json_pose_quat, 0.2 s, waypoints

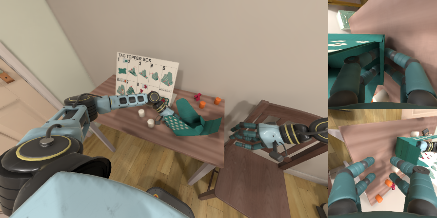R 452 -130 155, 3 66 -75, -1 75 66, 28, tips 19 -22 131, 19 22 131, -19 22 131, -19 -22 131. L 468 124 27, -5 -76 -65, 4 64 -76, 0, tips 18 9 130, 19 -7 130, -19 -7 130, -19 9 130. Base. Head 27 48. Camera 124 36 568, 59 31 -74, 46 -89 0
{"right": {"position": [0.452, -0.130, 0.155], "rotation": [0.014, 0.000, 0.936, 0.352], "gripper": 0.028, "thumb": [0.019, -0.022, 0.131], "index": [0.019, 0.022, 0.131], "middle": [-0.019, 0.022, 0.131], "ring": [-0.019, -0.022, 0.131]}, "left": {"position": [0.468, 0.124, 0.027], "rotation": [0.012, -0.028, -0.907, 0.421], "gripper": 0.000, "thumb": [0.018, 0.009, 0.130], "index": [0.019, -0.007, 0.130], "middle": [-0.019, -0.007, 0.130], "ring": [-0.019, 0.009, 0.130]}, "base": [0.000, 0.000, 0.000], "head": [0.480, 0.838]}

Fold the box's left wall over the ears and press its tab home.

{"right": {"position": [0.454, -0.124, 0.158], "rotation": [0.011, 0.025, 0.924, 0.382]}, "left": {"rotation": [0.013, -0.028, -0.907, 0.421], "thumb": [0.018, -0.009, 0.121], "index": [0.019, 0.021, 0.112], "middle": [-0.019, 0.021, 0.111], "ring": [-0.019, -0.019, 0.113]}}
